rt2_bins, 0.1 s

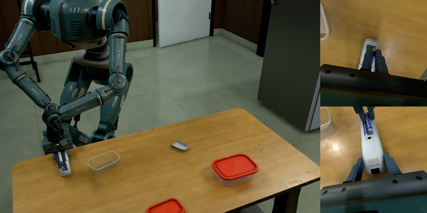R 452 127 517, 50 50 -70, 71 -71 0, 49. L 530 196 545, 9 9 -99, 72 -70 0, 9. Base. Camera 1299 964 1385, -80 -34 -50, -38 92 -2

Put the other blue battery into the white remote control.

0 128 128 128 128 128 128 165 128 129 125 129 127 128 239 128 128 128
